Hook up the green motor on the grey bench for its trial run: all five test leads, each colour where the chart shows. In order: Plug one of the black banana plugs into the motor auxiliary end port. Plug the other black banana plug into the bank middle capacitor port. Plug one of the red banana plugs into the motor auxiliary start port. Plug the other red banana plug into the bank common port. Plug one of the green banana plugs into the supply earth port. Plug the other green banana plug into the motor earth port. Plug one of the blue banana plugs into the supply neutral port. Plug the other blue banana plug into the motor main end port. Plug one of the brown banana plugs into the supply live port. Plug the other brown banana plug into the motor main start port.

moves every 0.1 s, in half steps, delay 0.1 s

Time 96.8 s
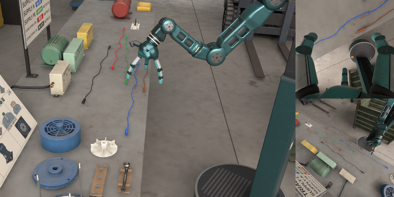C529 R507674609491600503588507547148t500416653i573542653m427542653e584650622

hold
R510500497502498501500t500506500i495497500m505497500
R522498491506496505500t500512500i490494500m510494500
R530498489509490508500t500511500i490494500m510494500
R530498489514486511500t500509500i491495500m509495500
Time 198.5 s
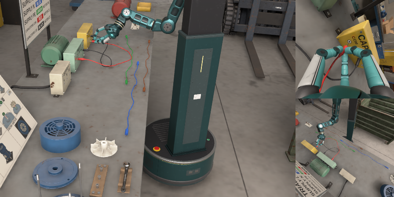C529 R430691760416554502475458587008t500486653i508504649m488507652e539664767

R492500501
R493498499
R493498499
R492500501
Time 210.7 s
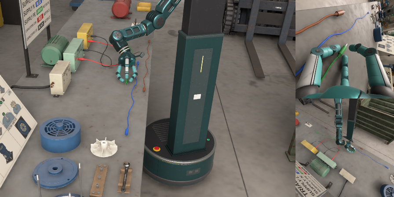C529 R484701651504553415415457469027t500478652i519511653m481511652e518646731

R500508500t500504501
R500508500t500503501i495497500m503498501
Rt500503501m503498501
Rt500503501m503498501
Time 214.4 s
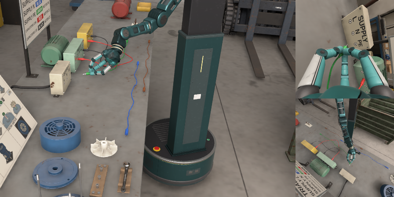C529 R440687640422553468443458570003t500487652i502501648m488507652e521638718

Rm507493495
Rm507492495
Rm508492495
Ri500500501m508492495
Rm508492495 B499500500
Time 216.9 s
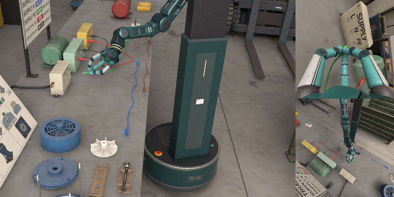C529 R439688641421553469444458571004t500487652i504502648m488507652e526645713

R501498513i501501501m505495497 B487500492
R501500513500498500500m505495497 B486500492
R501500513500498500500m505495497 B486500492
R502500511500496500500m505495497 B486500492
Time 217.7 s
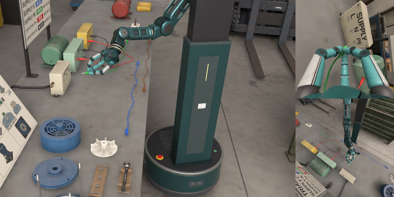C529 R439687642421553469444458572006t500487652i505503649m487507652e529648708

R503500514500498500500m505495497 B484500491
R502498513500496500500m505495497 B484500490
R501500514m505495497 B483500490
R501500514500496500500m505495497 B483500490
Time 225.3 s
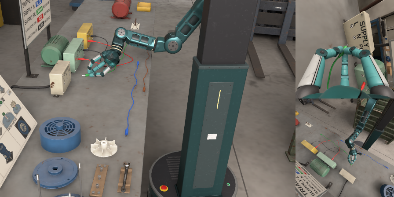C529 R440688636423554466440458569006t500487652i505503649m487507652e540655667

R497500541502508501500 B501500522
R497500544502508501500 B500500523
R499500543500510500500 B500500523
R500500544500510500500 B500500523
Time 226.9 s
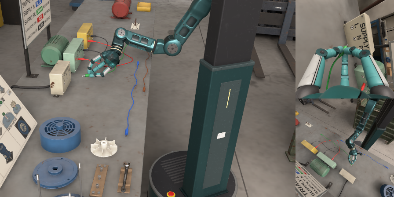C529 R440688635423554465440458568006t500487652i505503649m487507652e540658665

R497500550500510500500 B501500524
R497500551500510500500 B500500524
R499500548501510501500 B500500524
R500498547501510501500 B500500523
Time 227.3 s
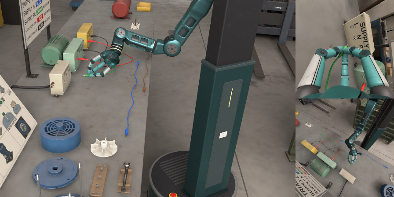C529 R440688635423553465440458568006t500487652i505503649m487507652e539659665

R497498548500510500500 B500500523
R496500548500510500500 B500500523
R497502547500510500500 B500500522
R498500545500510500500 B500500521
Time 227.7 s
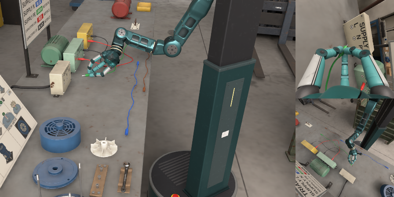C529 R440688635423553465440458568006t500487652i505503649m487507652e539659665

R499500544500510500500 B500500521
R498500544500510500500 B500500520
R499500543500508500500 B500500519
R497500541502508499500 B500500519
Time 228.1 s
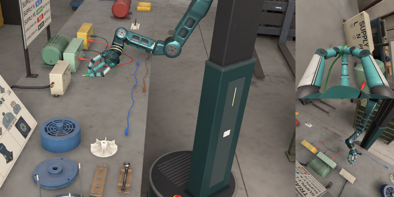C529 R440688636422553466441458569006t500487652i505503649m487507652e540660664

R498500540502508499500 B500500518
R498498537500508500500 B500500517
R499498536500508500500 B500500517
R498500534500508500500 B500500516
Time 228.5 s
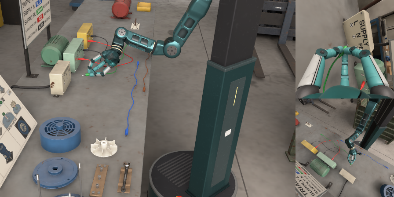C529 R440687637423554466441458569006t500487652i505503649m487507652e539660664

R499502533500506500500 B500500515
R500500532500506500500 B500500514
R499500531500506500500 B500500514
R498500529500506500500 B500500513
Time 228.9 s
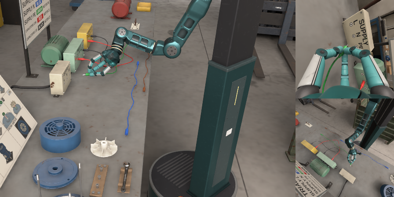C529 R440687637422554467441458569006t500487652i505503649m487507652e539660664

R499500528500506500500 B501500511
R501500527500506500500 B501500510
R499500525500506500500 B500500509
R497500521 B499500508
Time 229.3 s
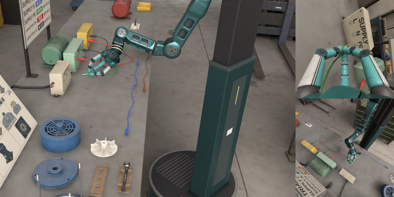C529 R440688639422554467442458570006t500487652i505503649m487507652e540661664

R500498518500504500500 B500500507
R499498516 B500500506
R498500514500502500500 B500500505
R497500512500502500500 B500500504
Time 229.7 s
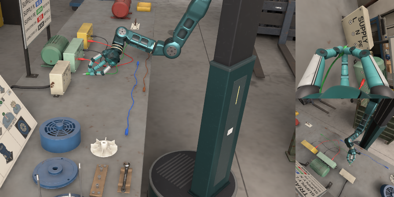C529 R440687639422554468442458570006t500487652i505503649m487507652e539661664

R501500511 B500500503
R502500508500502500500
R501500506
R498500505500502500500
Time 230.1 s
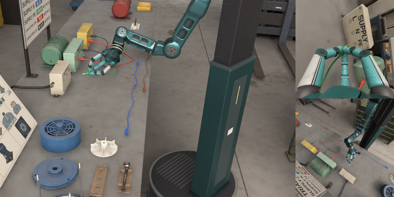C529 R440688641422554468443458570006t500487652i505503649m487507652e540661664

R498500505t499504498m506498498
hold
hold
Rt499504498m507498497
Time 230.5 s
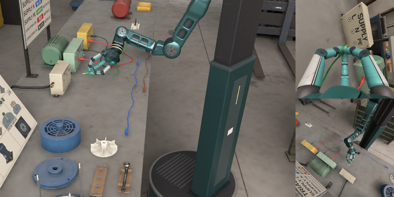C529 R440688641422554468443458571006t500487652i505503649m487508652e540661664

hold
Rt499504498m507498497
Rt499504498m507498497
Rt499504498m507498497
Rt499504498m507498497
R496502497500506500500t499504498m507498497
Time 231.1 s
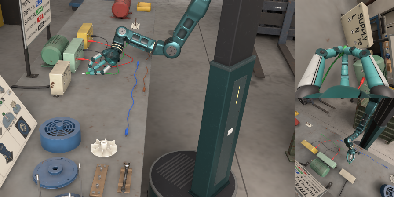C529 R440688641422554468443458571006t500487652i505503649m487508652e540661664

R493502494500514500500t499504498m507498497
R488504493500520500500t499504498m507498497
R484504494500526500500t499504498m507498497
R479506497502532499500t499504498m507498497
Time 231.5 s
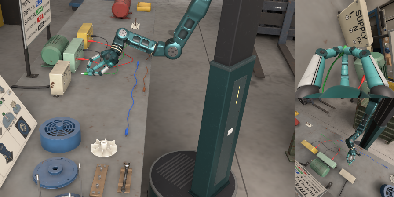C529 R437688641419554478452458577006t500487652i505503649m487508652e541661663

R476508496501532502500t499504498m507498497
R479506497501530502500t499504498i499499500m508498497
R483506497500524500500t499506498i498499499m509497496
R479506499500516500500t499505498i499500500m507498497
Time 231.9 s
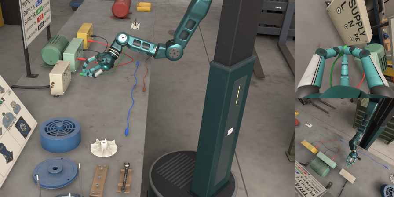C529 R433690640416554498471458586006t500487652i505503649m487507652e541662659

R476508500500508500500t499504498i501500500m507498497
R483504501t499504498m507498497
Rt499504498m507498497
Rt499504498m507498497
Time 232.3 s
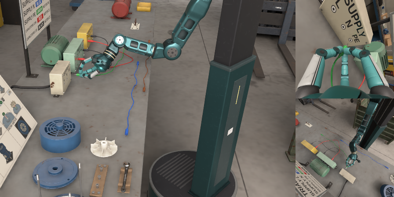C529 R429691641416554502476458587006t500486652i505503649m487507652e538660658

Rt499504498m507498497
Rt499504498m507498497
Rt499504498m507498497
R497502499t499504498m507498497
R491502500501500502500t499505498i499500500m507498497
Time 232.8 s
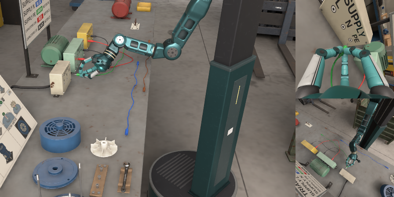C529 R429691641416554502475458587006t500486652i505503649m487507652e538660658

R487500500t499505498m507498497
R484500499t499504498m507498497
R487500500t499504498m507498497
R489500501499500503500t499504498m507498497
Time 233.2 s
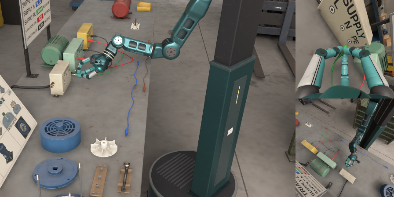C529 R426691640415553502476457587005t500486652i504502649m487507652e536659658

R491500500t499504498m507498497
R491500500t499504498m507498497
R491500500t499504498m507498497
R492500502t499504498m508498497
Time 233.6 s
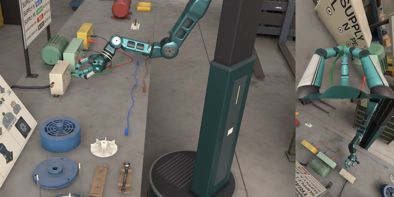C529 R424691640415552502476457587005t500486652i504502649m487507652e535659658

R494500501t499504498m508498497
R496500500t499504498m508498497
R494498501m507498497
R493498499t499505498i499500499m508498496
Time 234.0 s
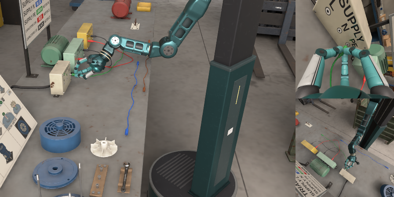C529 R423691641415552502476457587005t500486652i504502649m487507652e533658658

R491500500t499506497i498499498m509497495
R491500500t499508497i496498498m511496495
R489498501t499509496i495497497m512495494
R489498501t499510495i494497496m513495493
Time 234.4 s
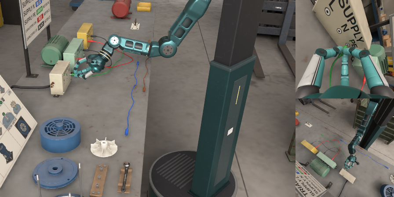C529 R422691641415552502476457587004t500487651i503502648m488507651e533658658

R487500501t499511495i494496496m514494493
R487500501t499511495m514494493
Rt500505498i498499499m507497497
Rt500499500i501500500m499500500
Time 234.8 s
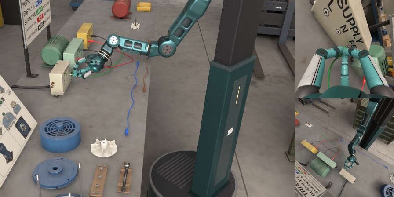C529 R421691641415552502476457587001t500488651i501501647m489506651e531657658

Rt500498500i502501500m498501500
Rt500497500i502501500m498501500
Rt500497500i503502500m497501500
Rt500497500m497502500
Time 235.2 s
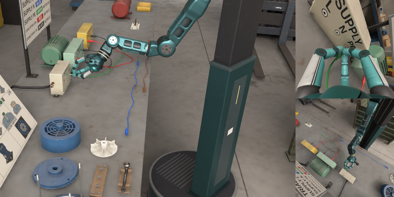C529 R420691641415552502476457587005t500486651i503502647m487507651e531657658

Ri502501501m497502501
hold
R502502499500502504500t500499501i506504503m500500501
R507506501501502513500t500499501i508505504m500500501
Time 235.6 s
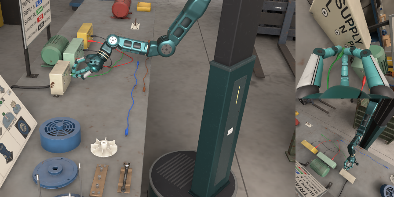C529 R420691641415552502476457587010t500483651i505503647m484509651e531657658

R511508499501500522500t500499501i509505504
R508508498500500529500
R506510499501500530500t500499500i504502501m499500500
R506512499501500530500
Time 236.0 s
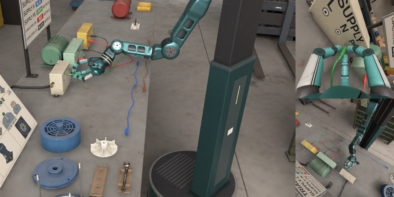C529 R421693641407536503485453587018t500482652i514508652m484509652e539661658

R505510502501500522500
R503504501501500511500
hold
R500500500
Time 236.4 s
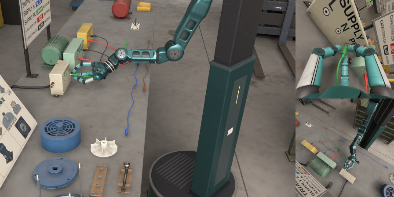C529 R422694641403524504491451587020t500481652i516509652m484509652e542662658

hold
R503502501
R509504500
R511504499t500504500i497498500m504498500
hold
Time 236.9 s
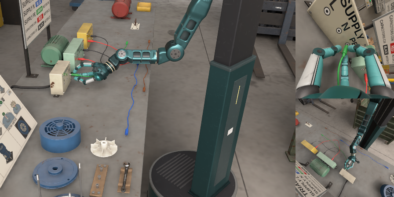C529 R423695641403524503491451587020t500481652i516509652m484509652e543662658

Rt500504500m504498500
Rt500504500i496498500m504498500
Rt500504500i501500500m504498500
Rt500504500m504497500
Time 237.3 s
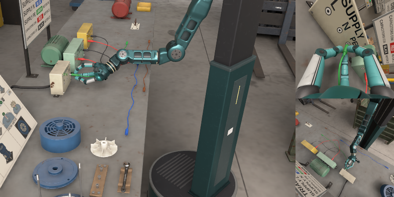C529 R424694641403524503491451587012t500486652i513508652m488507652e543662658

Rt500504498i494497497m506497497
Rt500512493i482490490m517490489
Rt500517490i476486486m522487484
hold
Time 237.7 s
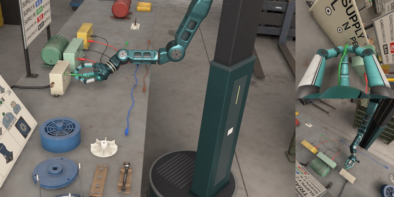C529 R423694641403524504491451587008t500489652i512507652m490506652e543662658

hold
R503500501
R500500500
R500498500t500517490i477487484m522487484
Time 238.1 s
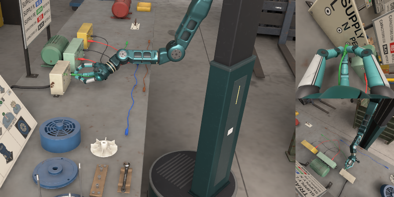C529 R424694641403523504491451587007t500489652i512507652m490506652e543662658

R497496499t500516491i478488486m521488485
R491498500
R487498501
R483498501t500518490i476486484m524486483
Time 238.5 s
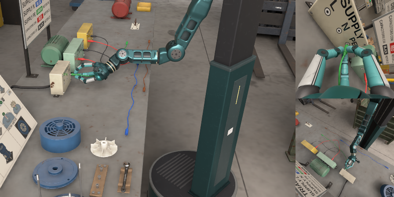C529 R423694641403524503491451587007t500489651i512507652m490506652e542662658

R480498500t500520488i473485481m526485480
R478498501t500522486i471483478m528484477
R475498503
R470498503
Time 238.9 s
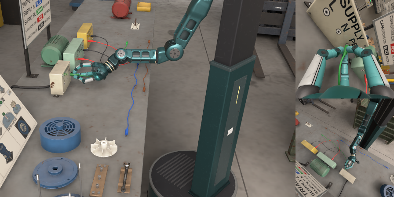C529 R422694640403524503491451587006t500490651i511507651m490506652e540661658

R468498502m528484478
R470498503
R466498503
hold
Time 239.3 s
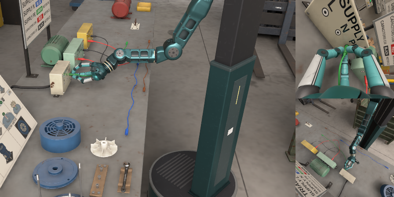C529 R420694640403524503491451587006t500490651i511507651m491505651e538660658

R475498503
R486498502
R494498501
R498498501
